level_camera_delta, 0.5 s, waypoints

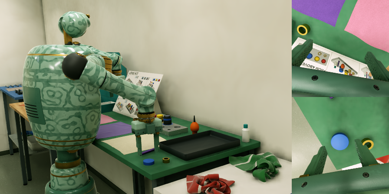R -15 434 1260, 0 100 0, 92 0 38, 59. L -185 332 1975, 1 100 0, -69 1 72, 110. Base. Camera 1336, -1 17 98, 100 5 0

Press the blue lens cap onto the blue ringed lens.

R500539495500500500500 L500500500 B500500500
